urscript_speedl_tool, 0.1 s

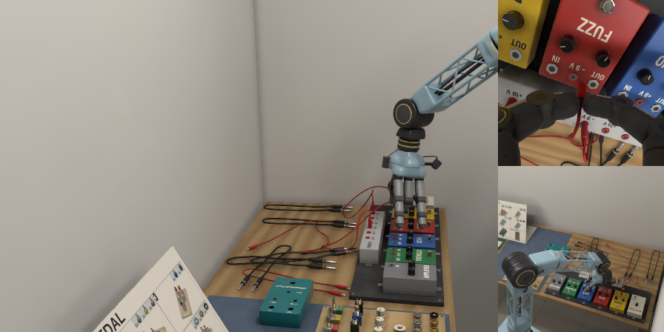R 390 621 1686, -13 99 1, 9 2 -100, 2, tips 0 -13 159, 30 108 170, 0 12 161, -30 105 172. Base. Camera 722, -1 27 96, 100 5 0

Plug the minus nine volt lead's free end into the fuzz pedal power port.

speedl(in_tool([0.007, -0.023, 0.005, 0.07, -0.04, -0.01]), a=5)
rq_move(255)
set_thumb([0.000, 0.000, 0.000])
set_index([0.000, 0.000, 0.000])
set_middle([0.000, 0.000, 0.000])
set_ring([0.000, 0.000, 0.000])
set_base([0.000, 0.000, 0.00])
